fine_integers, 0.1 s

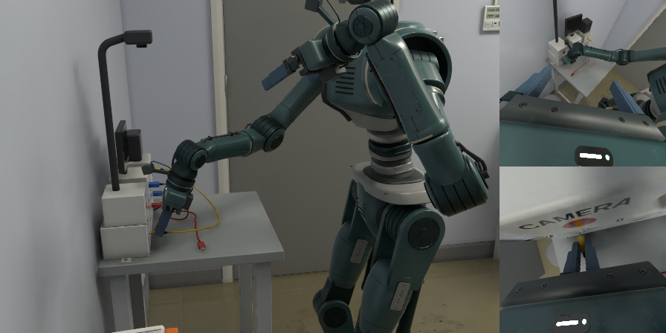R 589 20 51, 43 -1 -91, -3 -100 0, 10. L 315 280 447, 45 -74 -50, -84 -54 3, 110. Base. Camera 554 1237 576, -15 -94 -29, -99 17 -2
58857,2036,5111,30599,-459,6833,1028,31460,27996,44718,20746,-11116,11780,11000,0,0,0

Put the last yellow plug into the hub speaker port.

59751,2094,5206,30585,-460,6975,0,31539,28006,44659,20749,-11111,11767,11000,0,0,0
